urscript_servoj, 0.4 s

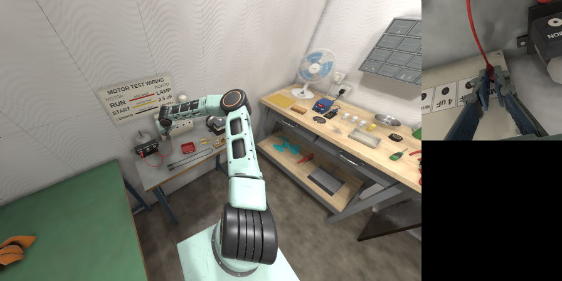R joints 31 72 64 87 -100 43 56, 739 89 88, 55 9 -83, -16 99 0, 10. Torso joints 399. Camera -7 101 717, 64 -29 -72, -42 -91 0
servoj([0.5488, 1.2649, 1.1253, 1.5228, -1.7369, 0.7555, 0.9823])
rq_move(236)
set_torso([0.399])

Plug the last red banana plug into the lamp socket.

servoj([0.5257, 1.2814, 1.1230, 1.4680, -1.7209, 0.7486, 0.9460])
rq_move(255)
